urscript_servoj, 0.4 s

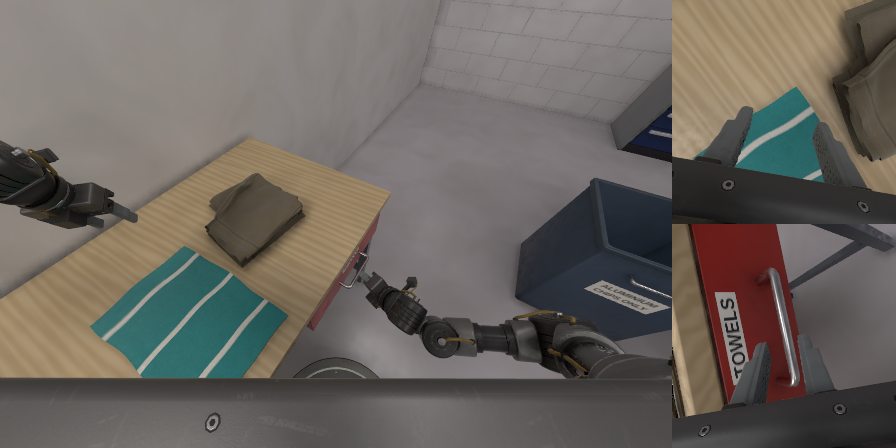R joints 26 35 -92 113 37 -49 -75, 437 -97 728, 71 36 -60, -34 -57 -74, 28. L joints 133 77 -125 121 -80 -5 -34, 447 507 1019, 33 8 -94, 23 -97 0, 61. Torso joints 728. Base. Head 0 52. Camera 125 0 1417, 62 0 -79, 0 -100 0
servoj([0.4606, 0.6179, -1.6019, 1.9767, 0.6434, -0.8596, -1.3126]) # right
rq_move(190) # right
servoj([2.3197, 1.3384, -2.1737, 2.1204, -1.4024, -0.0849, -0.5958]) # left
rq_move(114) # left
set_torso([0.728])
set_base([0.000, 0.000, 0.0000])
set_head([0.0017, 0.9069])

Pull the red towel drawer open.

servoj([0.4703, 0.6054, -1.5963, 1.9390, 0.6075, -0.8455, -1.2757]) # right
set_base([0.000, 0.000, 0.0004])
